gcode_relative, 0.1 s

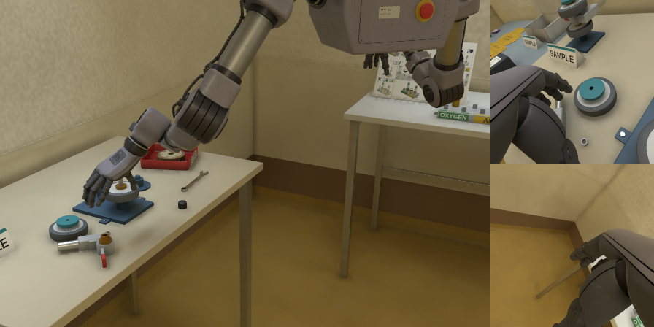R 522 -338 325, 0 0 -100, 100 0 0, 96, tips 15 -12 123, 26 105 124, 5 106 125, -16 106 122, -40 102 103. L 273 606 111, 20 7 -98, 26 -96 -1, 96, tips 15 18 120, 27 -111 121, 5 -112 122, -17 -112 118, -40 -103 102. Base. Camera -1126 723 737, 88 -31 -37, -33 -94 0

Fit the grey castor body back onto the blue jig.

T2 G91 G1 X-22.2 Y7.0 Z-6.6 A-0.7 B2.9 C-2.6 S96.0
